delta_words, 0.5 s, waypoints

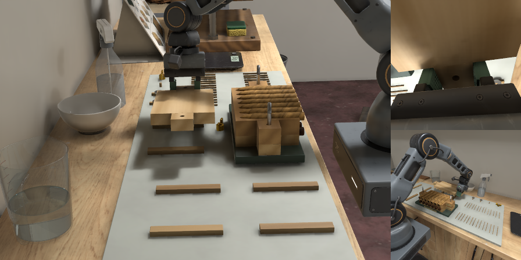R -40 485 1329, -1 98 -19, -100 -1 1, 43. Base. Camera 557, -1 40 92, 100 3 0

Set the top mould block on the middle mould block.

R right 122 up 104 away 5 tipnear 1 close 10 B500500500
